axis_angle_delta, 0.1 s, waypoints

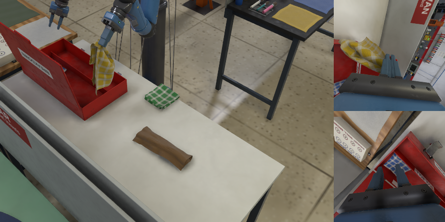R 423 -234 210, 45 -12 -88, -69 58 -43, 35. L 535 342 433, 78 12 -62, 61 9 79, 3. Base. Camera 1274 1345 1305, -52 -45 -72, -67 74 3

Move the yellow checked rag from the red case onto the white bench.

right position: 0.0 0.0 0.0
left position: 0.1 0.0 -0.1; rotation: 0.18 0.56 -0.81 0.5; gripper: 0.0
base: -0.1 0.8 0.0
